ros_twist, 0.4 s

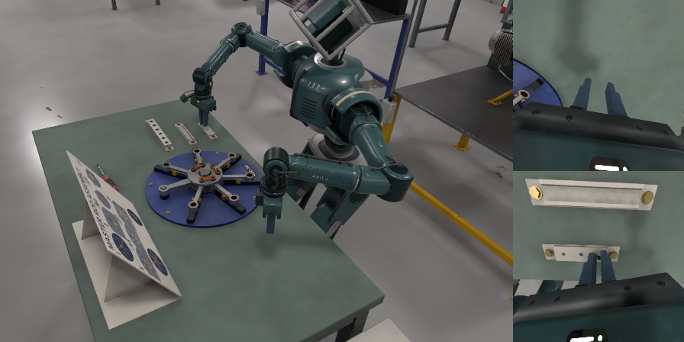R 400 -332 27, 0 0 -100, 43 -90 0, 10. L 406 429 140, 0 0 -100, 42 91 0, 28. Base. Camera 765 1191 955, -30 -74 -60, -94 34 4

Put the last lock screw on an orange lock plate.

right_twist: {linear: {x: 0.010, y: 0.034, z: 0.119}, angular: {x: 0.00, y: 0.00, z: -0.02}}
right_gripper: {position: 0.000}
left_twist: {linear: {x: 0.000, y: 0.000, z: 0.000}, angular: {x: 0.00, y: 0.00, z: 0.00}}
left_gripper: {position: 0.028}
cmd_vel: {linear: {x: 0.000, y: 0.000}, angular: {z: 0.000}}
